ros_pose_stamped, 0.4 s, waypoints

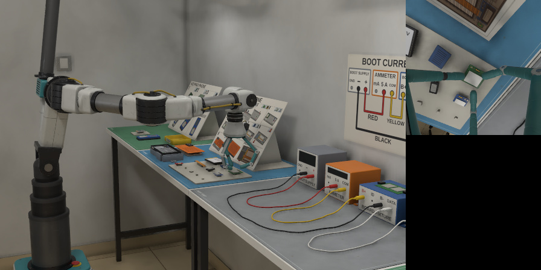R 638 -439 6, 0 0 -100, 0 -100 0, 41, tips 0 -26 167, 23 13 167, -23 14 167. Base. Camera -232 -2102 518, 40 90 -19, 91 -41 0
pose: {position: {x: 0.6376, y: -0.4387, z: 0.0065}, orientation: {x: -1.000, y: 0.001, z: -0.001, w: 0.000}}
gripper: {position: 0.0405}
thumb: {thumb_x: 0.0000, thumb_y: -0.0265, thumb_z: 0.1674}
index: {index_x: 0.0229, index_y: 0.0130, index_z: 0.1674}
middle: {middle_x: -0.0235, middle_y: 0.0137, middle_z: 0.1672}
base: {forward: 0.0000, left: 0.0000, turn_left: 0.000}

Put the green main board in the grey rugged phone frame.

pose: {position: {x: 0.6358, y: -0.4380, z: -0.0061}, orientation: {x: -1.000, y: 0.001, z: -0.001, w: 0.000}}
gripper: {position: 0.0408}
index: {index_x: 0.0232, index_y: 0.0130, index_z: 0.1673}
middle: {middle_x: -0.0233, middle_y: 0.0136, middle_z: 0.1671}
base: {forward: 0.0001, left: 0.0001, turn_left: 0.000}
